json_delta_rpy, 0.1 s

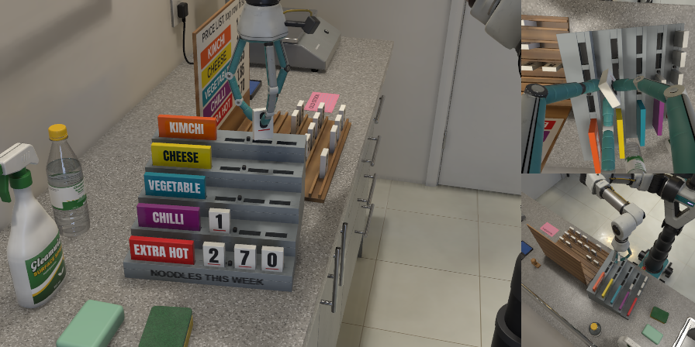R 500 -120 233, 0 0 -100, 46 89 0, 16, tips 0 -15 199, 12 7 199, -13 8 199. Base. Camera 227 921 728, 22 -84 -49, -97 -26 0

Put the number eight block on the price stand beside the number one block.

{"arm": {"position": {"x": -1.3, "y": 18.9, "z": -6.7}, "rotation": {"roll": 0.1, "pitch": -0.1, "yaw": -4.0}, "grip": 0.01}}
